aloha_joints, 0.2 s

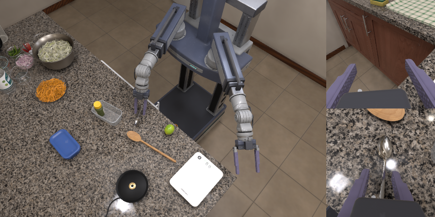R joints -22 23 23 6 -62 -12, 558 58 939, 40 26 -88, 53 -85 -1, 36. L joints 50 3 26 1 -30 -1, 458 658 1029, 56 66 -50, 76 -65 0, 80. Torso joints 659. Camera 962 598 2081, -38 -35 -86, -70 71 2
[0.876, 0.003, 0.026, 0.012, -0.525, -0.014, 1.00, -0.382, 0.023, 0.023, 0.104, -1.089, -0.204, 0.45, 0.659]

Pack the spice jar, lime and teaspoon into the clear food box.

[0.875, 0.003, 0.026, 0.010, -0.525, -0.013, 1.00, -0.386, 0.035, 0.035, 0.073, -1.173, -0.186, 0.20, 0.659]
